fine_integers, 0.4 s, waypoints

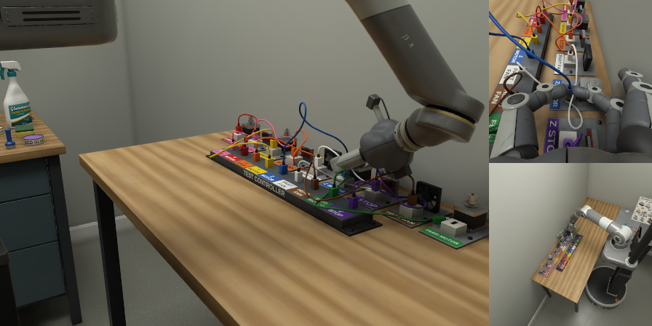R 631 -115 50, 10 82 -56, 99 -11 2, 8, tips 0 -17 160, 30 94 176, 0 13 161, -30 94 177. Base. Camera -124 -749 378, 57 76 -31, 80 -60 -1
63109,-11504,4977,-17351,-15603,-9410,752,0,-1736,15963,3034,9402,17644,0,1346,16113,-3034,9449,17659,0,0,0

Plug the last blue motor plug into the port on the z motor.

63182,-11131,4850,-18623,-15775,-9938,0,0,-280,15095,3034,9169,17730,0,-793,14792,-3034,9319,17726,-1,0,1
